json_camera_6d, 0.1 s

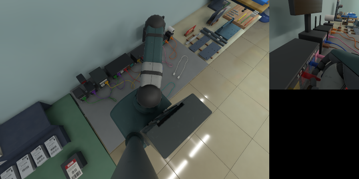R 84 -309 1059, -45 -11 89, 73 -62 29, 1, tips 17 34 106, 19 55 109, 7 45 63. Base. Head -38 69. Camera 903, 0 -36 -93
{"arm": {"position": [0.084, -0.309, 1.059], "rotation": [-0.521, -0.776, -0.356, 0.727, -0.622, 0.291], "gripper": 0.001, "thumb": [0.017, 0.034, 0.106], "index": [0.019, 0.055, 0.109], "middle": [0.007, 0.045, 0.063]}, "base": [0.000, 0.000, 0.000], "head": [-0.656, 1.200]}

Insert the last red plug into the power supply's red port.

{"arm": {"position": [0.078, -0.311, 1.063], "rotation": [-0.519, -0.778, -0.353, 0.724, -0.620, 0.303], "gripper": 0.000, "thumb": [0.020, 0.052, 0.096], "index": [0.023, 0.039, 0.096], "middle": [0.007, 0.044, 0.064]}, "base": [0.000, 0.000, -0.001], "head": [-0.655, 1.200]}
